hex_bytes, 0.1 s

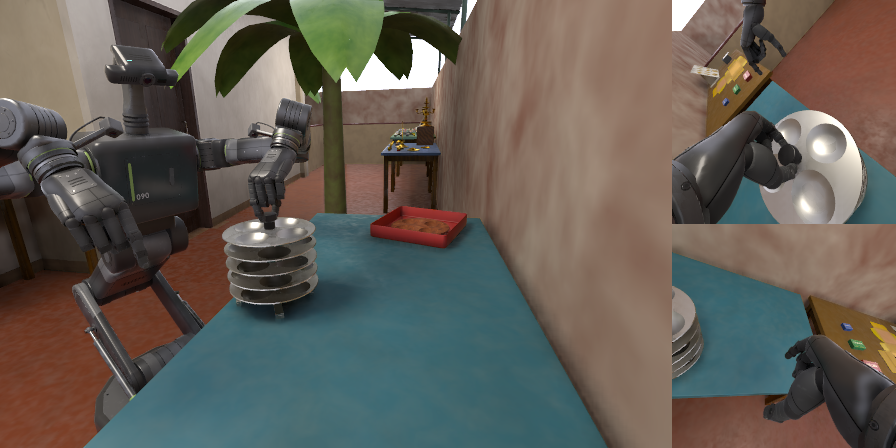R -325 194 508, 13 98 17, 80 0 -61, 56, tips 15 -1 124, 15 95 125, 6 44 74, -10 40 66, -22 39 59. L -151 201 739, 1 100 0, 44 0 90, 17, tips 15 -24 124, 15 -68 125, 7 -45 63, -10 -42 56, -22 -42 51. Base. Camera 407, -1 30 96, 100 3 0

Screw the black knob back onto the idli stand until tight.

8008008008008008006B98008008008008008008008008008008008008008008008008008008058089B6FB77EE8408187EE7C381E800800800800800800800800800800800800
